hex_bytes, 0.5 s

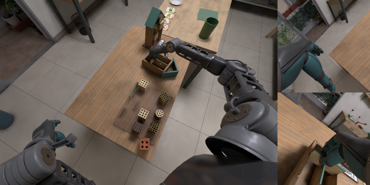R 112 700 615, -2 99 10, -81 -8 58, 1, tips 15 39 125, 24 55 125, 7 55 125, -10 43 56. L -290 476 43, 0 100 0, 71 0 -70, 96, tips 15 12 123, 21 -106 124, 4 -106 125, -13 -107 122. Base. Camera 794, 0 91 42, 100 0 0

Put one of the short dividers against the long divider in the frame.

8097EC91A800800800FF1800800800800800800800800800800800800800800800800800800000800800800800800800800800800800800800800800800
